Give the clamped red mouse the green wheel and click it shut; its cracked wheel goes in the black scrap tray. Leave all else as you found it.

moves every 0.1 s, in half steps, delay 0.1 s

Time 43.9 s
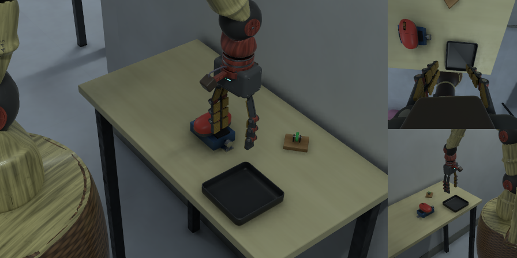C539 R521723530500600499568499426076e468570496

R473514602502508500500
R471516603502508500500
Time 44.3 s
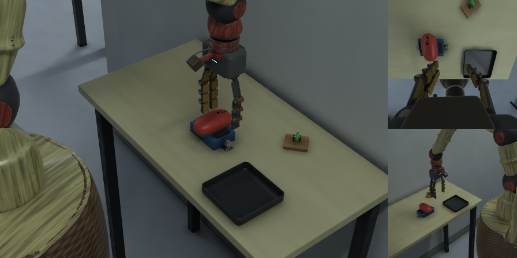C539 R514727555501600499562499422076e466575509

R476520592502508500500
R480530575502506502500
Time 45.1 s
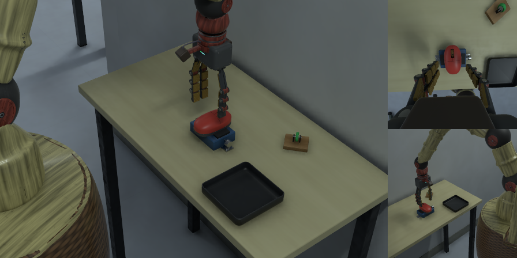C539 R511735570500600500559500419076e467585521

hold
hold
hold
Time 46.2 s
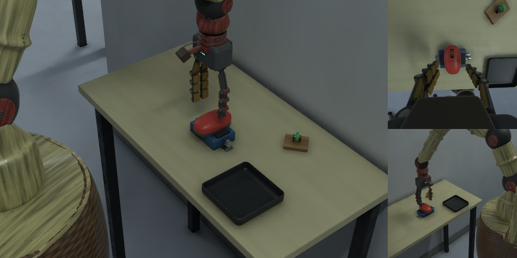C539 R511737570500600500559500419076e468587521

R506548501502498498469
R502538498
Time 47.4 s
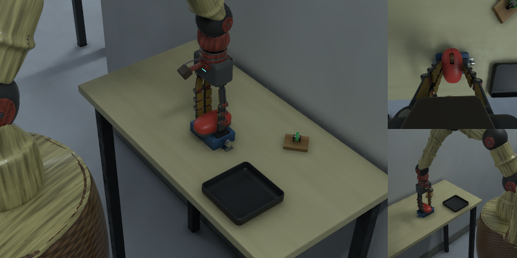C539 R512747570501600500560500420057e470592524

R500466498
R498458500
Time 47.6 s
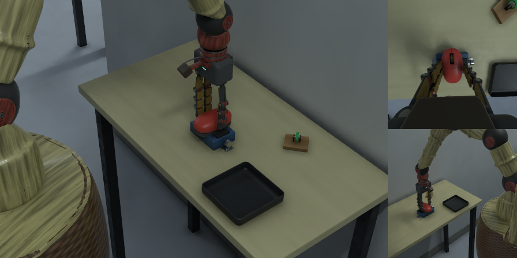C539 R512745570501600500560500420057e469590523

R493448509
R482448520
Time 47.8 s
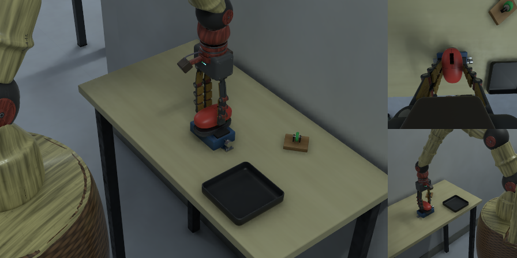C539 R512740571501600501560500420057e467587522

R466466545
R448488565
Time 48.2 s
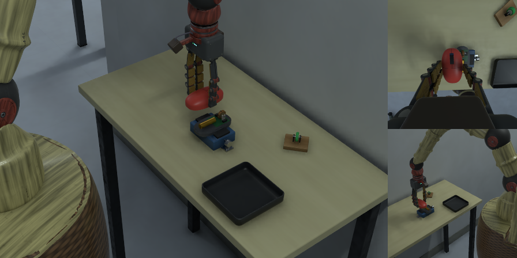C539 R503734582501600500560499420057e461586528

R441514576502500502500
R449536561
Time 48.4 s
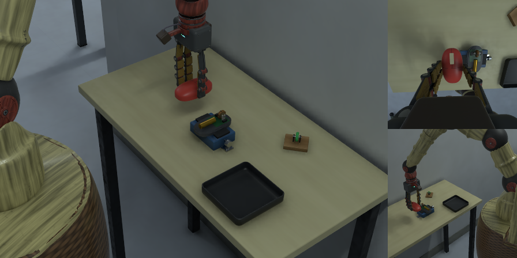C539 R497735592501600499560499420057e457589533

R467564539
R486582516
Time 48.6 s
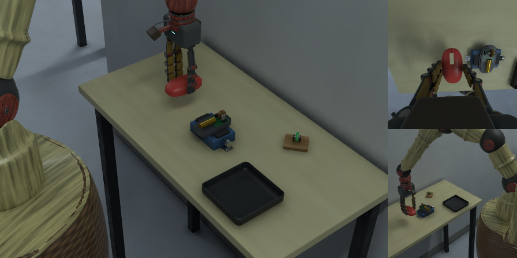C539 R491740598501600499560499420057e456595538

R496576501
R499554496
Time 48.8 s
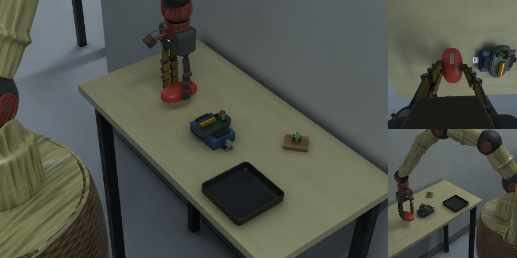C539 R490750600500600499560499420057e458601541

R501532494
R501516496502500500515
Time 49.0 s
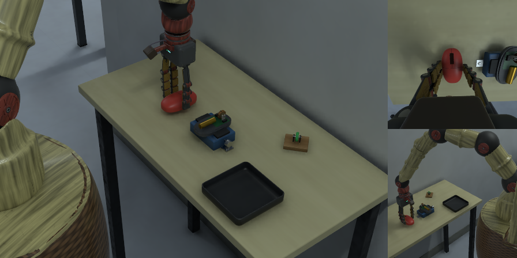C539 R490755600500600500560500420057e458604542

R500506498
hold
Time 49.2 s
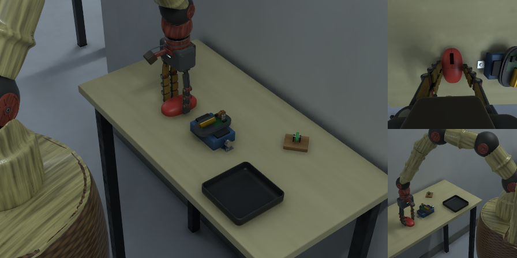C539 R490757600500600501560500420057e459605542

hold
hold
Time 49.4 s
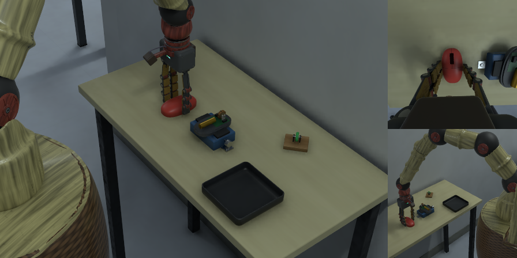C539 R490757600500600501560500420058e459605543

hold
hold
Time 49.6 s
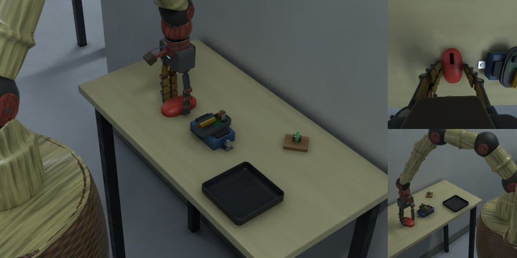C539 R490757600500600501560500420070e459605543

R501496496
hold
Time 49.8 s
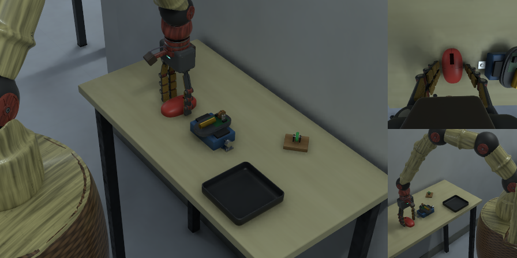C539 R490757600500600501560500420072e459605542

hold
hold
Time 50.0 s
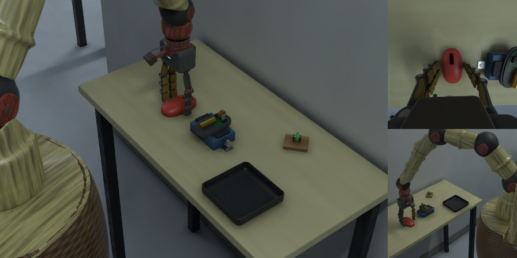C539 R490757600500600501560500420072e459605542

R500486498
R500470498
R500448498
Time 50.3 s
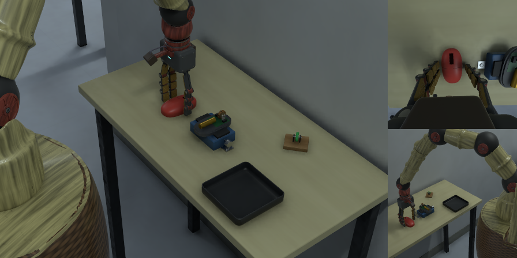C539 R490756600500600501560500420072e458603542

R501430496500500500460
R509416491498500500460
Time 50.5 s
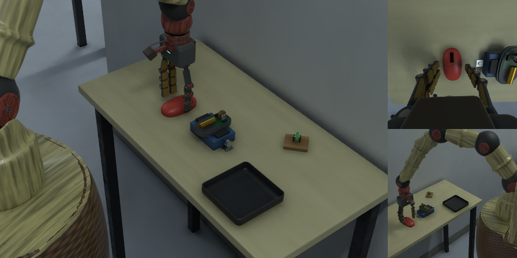C539 R490750600500600501560500420072e457598539

R518416482498500500460
R538436463
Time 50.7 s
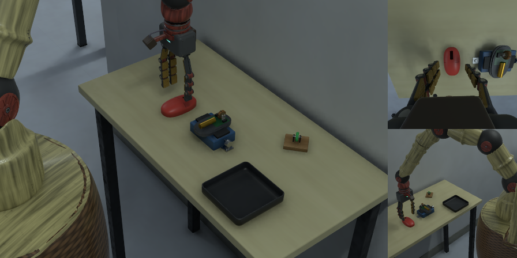C539 R492738598501600501560500420072e456591535

R558460448
R568482437500500502460
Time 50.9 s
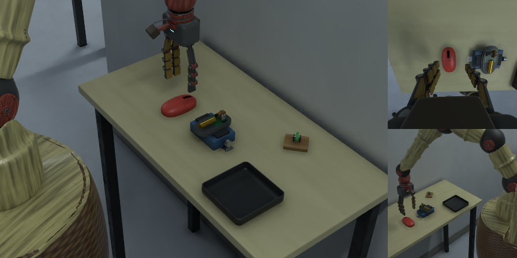C539 R496735594501600500560500420067e459588531

R572494434500500500463
R570500432
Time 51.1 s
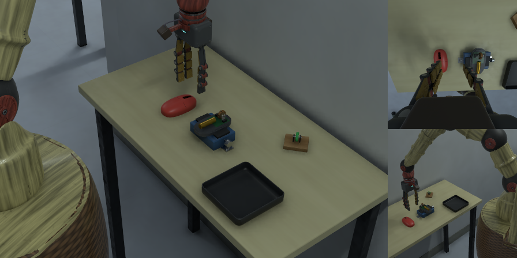C539 R504733587500600501560501420051e463587527

R564502437
R548514451
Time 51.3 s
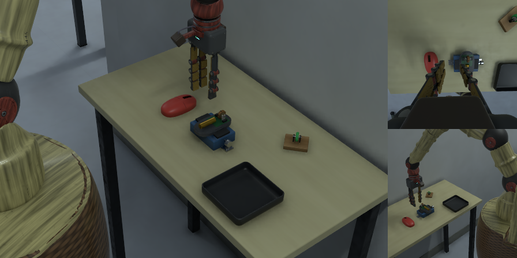C539 R513734579500600501560501420029e467587524

R530526468
R514532484
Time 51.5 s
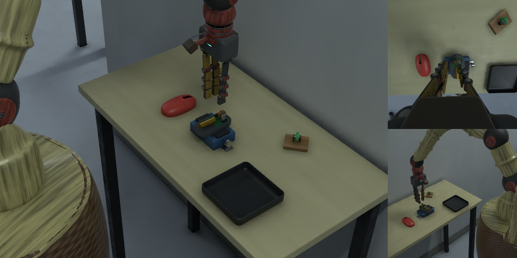C539 R516736576500600501560501420027e470589523

R505530495500500498474
R500522498
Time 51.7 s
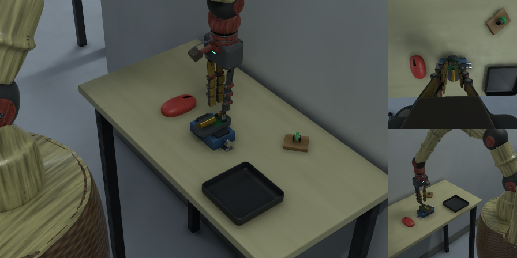C539 R518740575500600500560500420026e471592524

R500512498
hold
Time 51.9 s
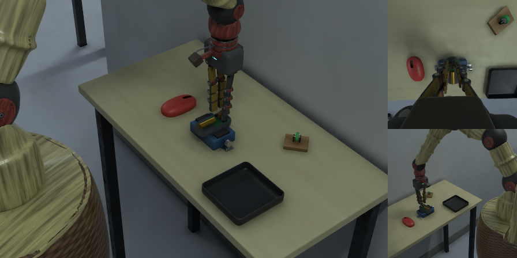C539 R518742575500600500560500420012e472593524

hold
R498498498
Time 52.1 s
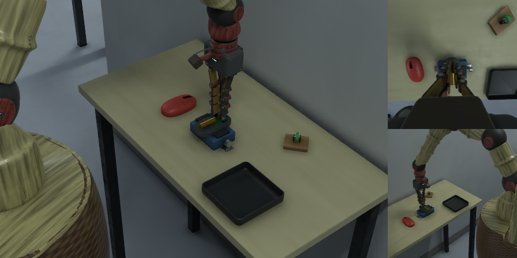C539 R518743575500600500560500420007e472593524

hold
hold
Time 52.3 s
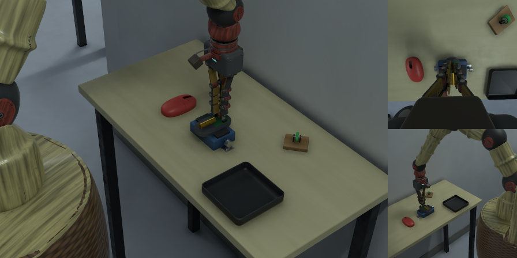C539 R518743575501600500560500420006e472593524

hold
R500486498
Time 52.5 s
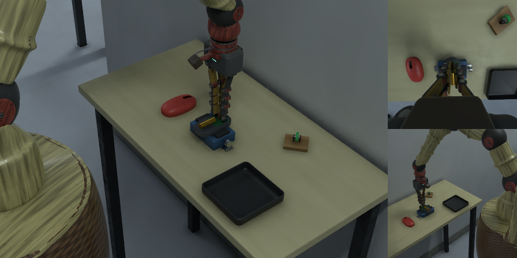C539 R518743575501600500560500420006e472593524

R499472496
R499454492
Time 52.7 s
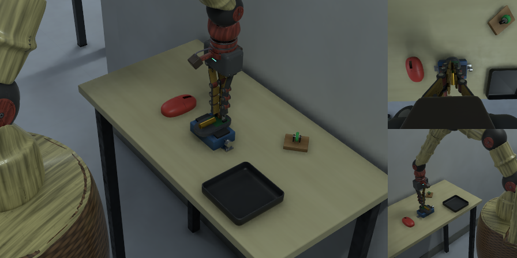C539 R518741575501600500560500420006e471591523

R502446482
R506458455498494500500
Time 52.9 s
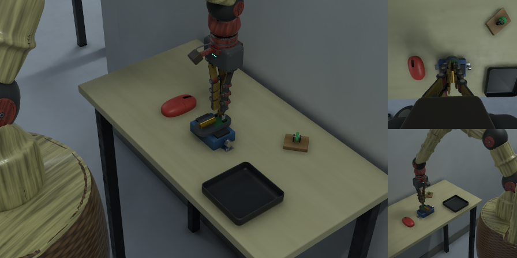C539 R518736574501600501560500420006e470587521

R511478430498486500500
R515492411500482502500
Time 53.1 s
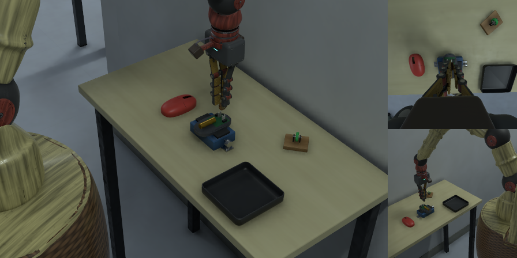C539 R519733568501600500562500422006e470584517

R517496401500482502500
R517498397498482500500
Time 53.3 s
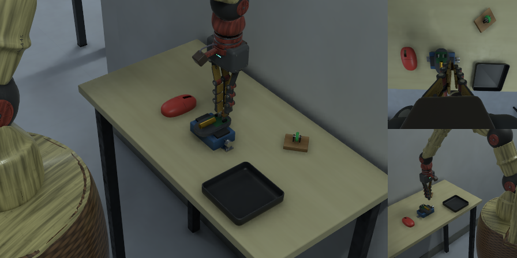C539 R520732558500600501568501426006e471581511

R515498397498482498500
R515498397498480498500
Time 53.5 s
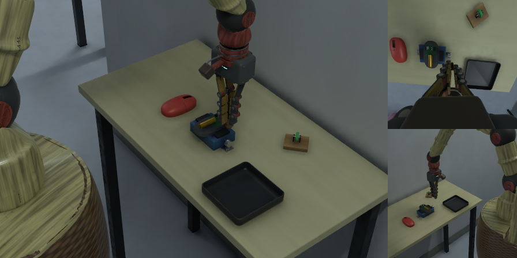C539 R523733544500600501574501432006e473579505

R515496399498480500500
R515500401498480500500
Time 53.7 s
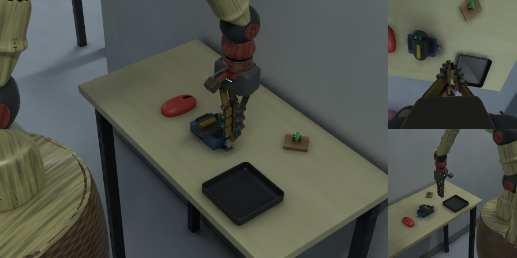C539 R524733536500600501578501437006e474577499

R512510408498482498500
R509532430498488498500
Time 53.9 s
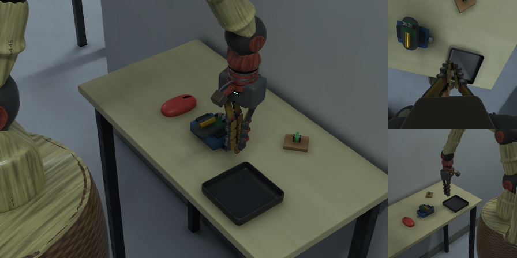C539 R526733525500600501582501443006e476577494

R504548455
R501546480
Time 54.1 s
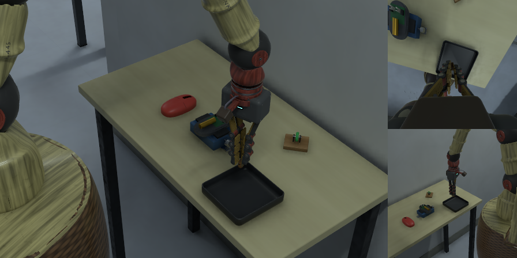C539 R527738518500600501584501446006e479580493

R499530494
R496512499
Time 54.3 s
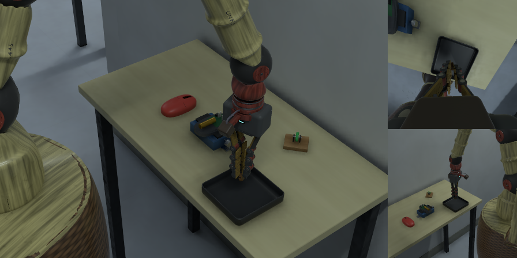C539 R528743517500600500584500446006e481583494

hold
hold
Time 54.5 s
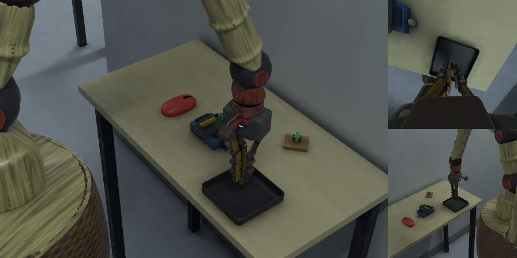C539 R527744516500600500584500446006e481583494

hold
hold
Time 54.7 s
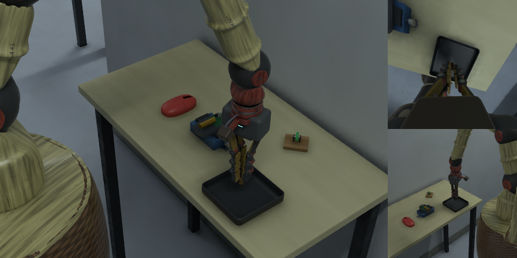C539 R527744516500600500584500446006e481583494

hold
hold
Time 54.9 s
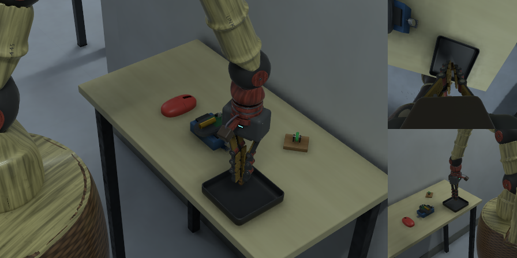C539 R527744516500600500584500446006e481583494

R496496503
hold
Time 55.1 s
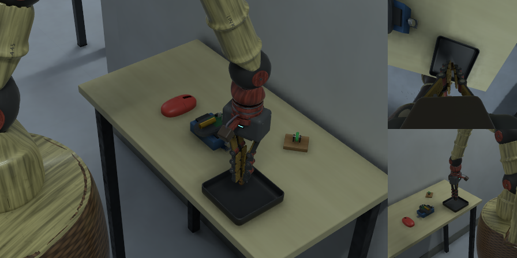C539 R527744516500600500584500446006e481583494

hold
hold
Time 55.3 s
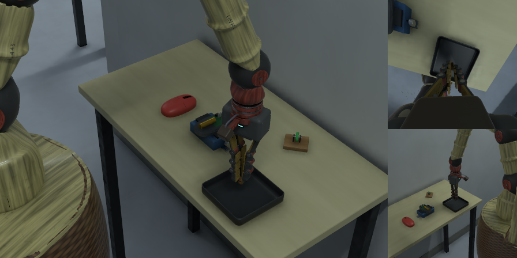C539 R527744517500600500584500446006e481583494

R498506498
R498518498
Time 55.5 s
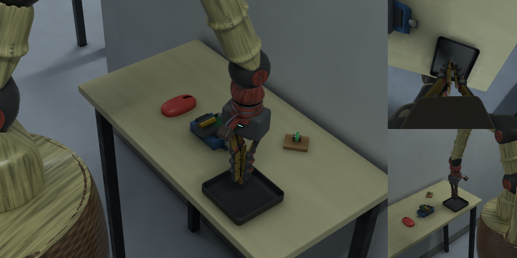C539 R527744517500600500584500446006e482584494

R498530498
R498536500
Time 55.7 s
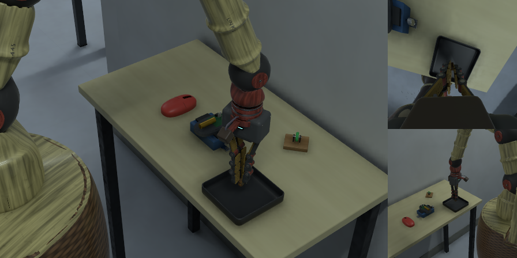C539 R527747517500600500584500446006e483586495

R498528500
R496516499500498500520
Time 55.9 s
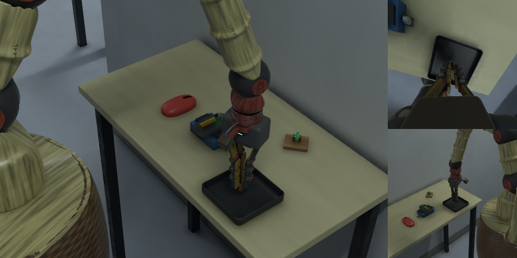C539 R527752517500600500584500446006e485589496

R498504498
R498498498502500498500
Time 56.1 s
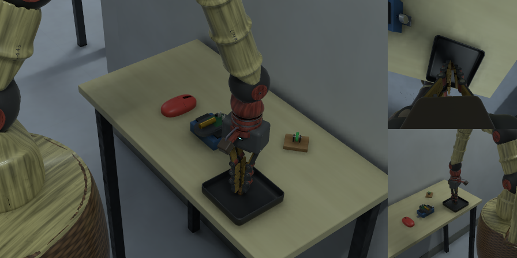C539 R527753517499600500585500447006e486590496

hold
hold
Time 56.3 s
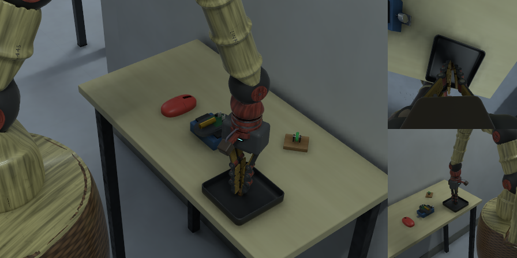C539 R527753517500600500584500446007e485590496

hold
hold
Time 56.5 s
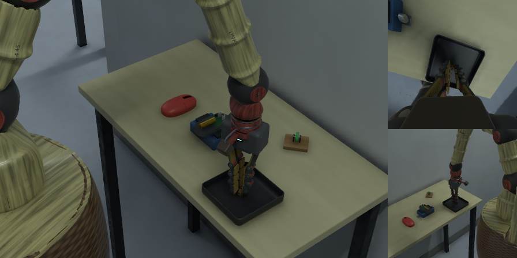C539 R527753517500600501584500446018e485590496

hold
hold
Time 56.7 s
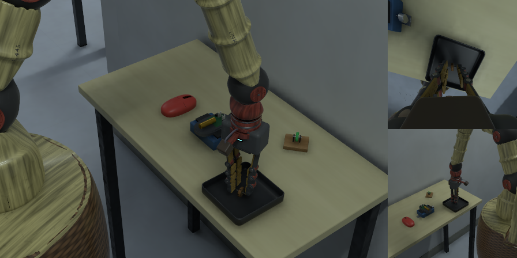C539 R527753517500600500584500446026e485590496

hold
hold
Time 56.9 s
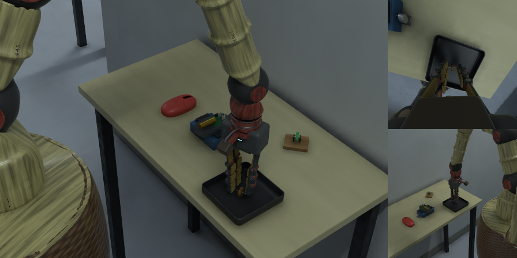C539 R527753517500600500584500446026e485590496

R498486500
R498472500
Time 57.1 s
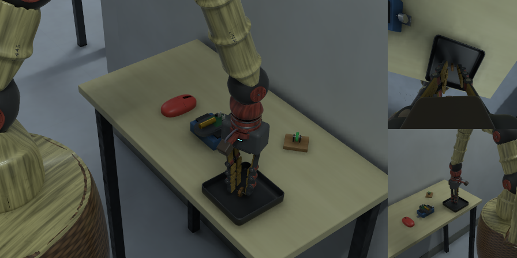C539 R527753517500600500584500446026e485589496

R501448504
R503432510
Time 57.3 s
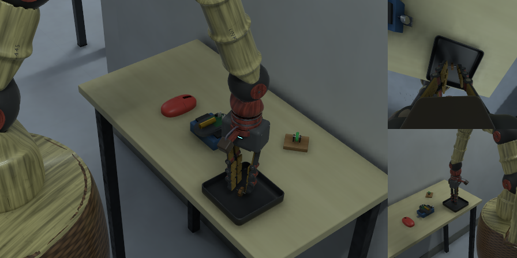C539 R527749517501600501584500446026e483586495

R522434527500496500500
R536452546498490502500
